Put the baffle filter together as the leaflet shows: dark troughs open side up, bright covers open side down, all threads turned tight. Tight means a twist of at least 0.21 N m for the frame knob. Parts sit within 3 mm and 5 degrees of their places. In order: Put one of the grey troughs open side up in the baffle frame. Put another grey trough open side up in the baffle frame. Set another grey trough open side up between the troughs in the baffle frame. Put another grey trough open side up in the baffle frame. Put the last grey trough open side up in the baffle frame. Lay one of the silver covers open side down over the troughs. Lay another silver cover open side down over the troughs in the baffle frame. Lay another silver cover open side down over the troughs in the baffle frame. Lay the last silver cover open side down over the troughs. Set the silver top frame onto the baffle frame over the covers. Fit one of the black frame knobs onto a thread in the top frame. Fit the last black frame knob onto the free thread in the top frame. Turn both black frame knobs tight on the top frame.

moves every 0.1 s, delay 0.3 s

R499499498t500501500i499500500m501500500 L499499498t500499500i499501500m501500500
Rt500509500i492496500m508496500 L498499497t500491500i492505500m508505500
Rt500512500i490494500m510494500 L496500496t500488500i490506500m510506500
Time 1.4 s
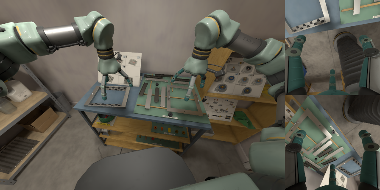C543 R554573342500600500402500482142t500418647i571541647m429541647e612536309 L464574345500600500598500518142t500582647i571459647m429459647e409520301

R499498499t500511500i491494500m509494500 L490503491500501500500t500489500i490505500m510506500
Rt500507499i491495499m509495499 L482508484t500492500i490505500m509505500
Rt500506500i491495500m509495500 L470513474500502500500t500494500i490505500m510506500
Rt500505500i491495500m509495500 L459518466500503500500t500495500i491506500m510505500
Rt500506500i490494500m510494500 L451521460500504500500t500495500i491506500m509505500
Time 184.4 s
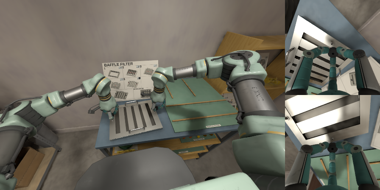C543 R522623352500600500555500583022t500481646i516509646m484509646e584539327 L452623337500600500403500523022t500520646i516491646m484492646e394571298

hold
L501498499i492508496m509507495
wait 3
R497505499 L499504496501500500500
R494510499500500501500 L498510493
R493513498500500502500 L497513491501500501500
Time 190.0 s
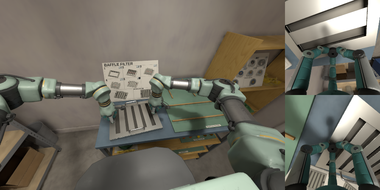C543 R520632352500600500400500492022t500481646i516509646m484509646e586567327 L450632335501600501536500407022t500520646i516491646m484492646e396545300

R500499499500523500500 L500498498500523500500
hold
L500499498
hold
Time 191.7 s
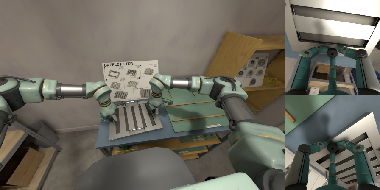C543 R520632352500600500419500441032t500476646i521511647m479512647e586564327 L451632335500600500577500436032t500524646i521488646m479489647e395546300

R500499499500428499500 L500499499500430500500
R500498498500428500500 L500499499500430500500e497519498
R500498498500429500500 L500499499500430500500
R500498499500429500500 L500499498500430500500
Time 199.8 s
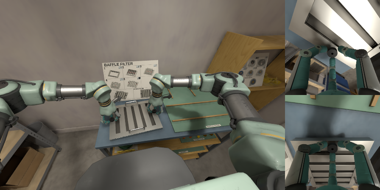C543 R520632352500600500482500402033t500476646i521513647m479512647e585559328 L451631335500600500600500496034t500525646i521488646m478487646e394550299

R500499499500430500500 L500498499500430500500
R500498499500430500500 L500499499500430500500
R500499499500430500500 L500499499500430500500
R500498499500430500500 L500499499500430500500
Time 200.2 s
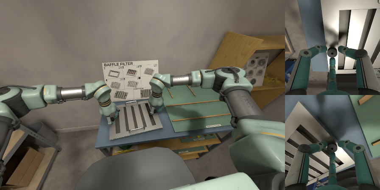C543 R520631351500600500563500423033t500476646i521513647m478512647e584553328 L451631335500600500568500573034t500525646i522488646m478487646e393556298

R501499499500430500500 L500499498500430500500
R500498499500430500500 L500499499500431500500
R500499498500430500500 L500499499500431500500
R500498499500430500500 L500499499500430500500
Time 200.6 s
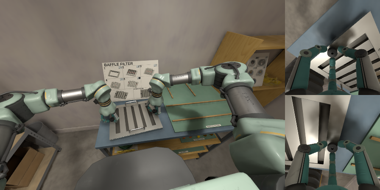C543 R520631352500600500600500499034t500476646i521513647m478512647e583549329 L451631335500600500487500599034t500525646i522488646m478487646e392562297

R500499498500430500500 L500499498500430500500
R500498499500430500500 L500498498500430500500
R500499499500429500500 L500498499500430500500
R500498499500430500500 L500499499500430500500
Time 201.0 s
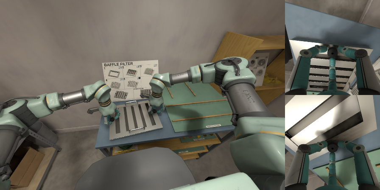C543 R520631351500600500566500576034t500476646i521513647m478512647e581545329 L451631335500600500416500555034t500525646i522488646m478487646e392568296

R500499499500434500500 L500499499500434500500
R500499499500454499500 L500499499500455500500
L500499499500478500500
R500499499500493500500
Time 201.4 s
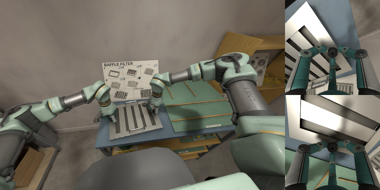C543 R520631352500600500484500599034t500476646i521513647m478512647e580541329 L451631335500600500404500471034t500525646i522488646m478487646e393575295

L500499499500499500500
hold
Rt500503500i495497499m504498500 Lt500496500i497502500m503502500
Rt500504500m505498500 Li496502500
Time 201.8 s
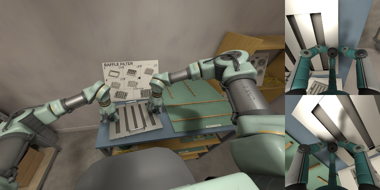C543 R520631352500600500446500584034t500476646i521513647m478512647e579540329 L451631335500600500423500436034t500525646i522488646m478487646e393579294

Rt500504501i495497500m505498500 Lt500496500i496502500m503502500
Rt500504500i500499500m505497500 Lt500496500i496502500m504502500
Rt500505500m505497500 Lt500496500i496502500
Rt500502499i496498499m502498499 Lt500501500i498501500m504502500
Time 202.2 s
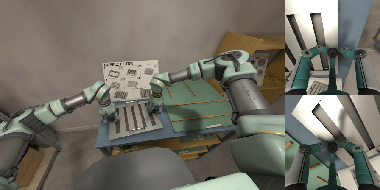C543 R520631352500600500446500584028t500478646i519511647m481511647e579540329 L451631335500600500423500436029t500522646i520489647m480488646e393579294

Rt500505497i491495496m506496496 Lt500497499i496502498m503502499
Rt500506497i490494495m508495495 Lt500493497i492505496m507504496
Rt500507497i490494495m509495495 Lt500489495i488507493m511507493
hold
R501498498500504500500 L501498499500504500500i488507494m511506495
